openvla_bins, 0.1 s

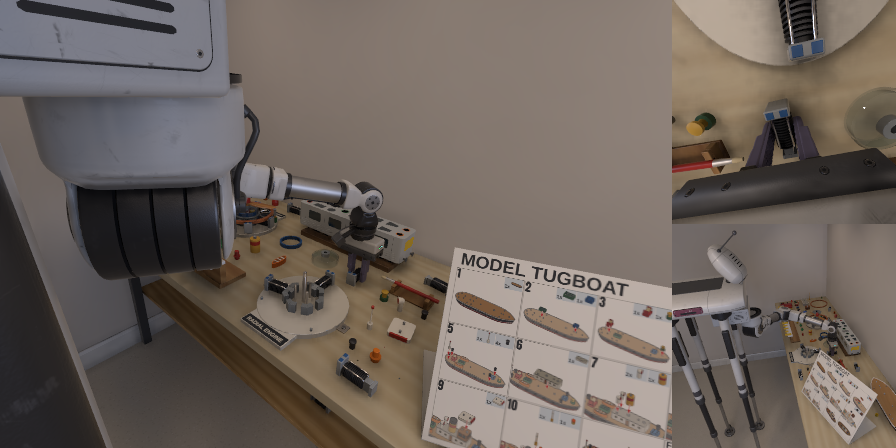R 57 138 882, -7 91 42, -82 -29 49, 27. Base. Camera 501, 8 -91 -41

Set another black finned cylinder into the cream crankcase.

129 122 125 128 128 128 41 128 128 128
